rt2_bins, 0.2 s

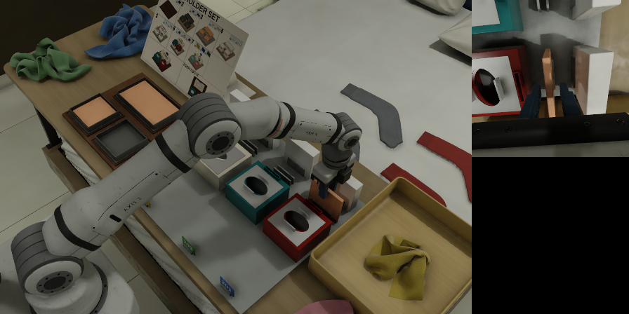R 718 -162 108, 0 0 -100, 100 1 0, 28. Camera 32 -579 1145, 43 49 -76, 76 -66 0

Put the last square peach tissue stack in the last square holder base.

0 128 128 128 128 128 128 254
